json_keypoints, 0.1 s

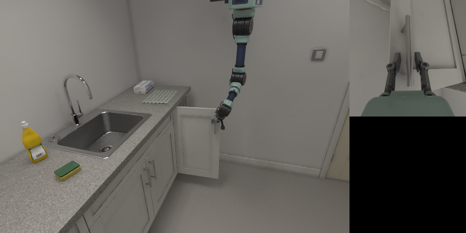R 107 173 774, 51 -47 -72, 68 74 0, 34. Base. Camera -485 1472 1531, 54 -71 -44, -81 -58 -7
{"arm": {"points": [46.2, 229.1, 860.6, 88.6, 152.8, 773.9, 125.3, 192.9, 773.7]}, "base": [0.0, 0.0, 0.000]}

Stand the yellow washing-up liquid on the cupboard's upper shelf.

{"arm": {"points": [43.0, 231.9, 864.7, 85.8, 155.8, 778.0, 122.3, 196.0, 777.7]}, "base": [0.1, 0.1, 0.000]}
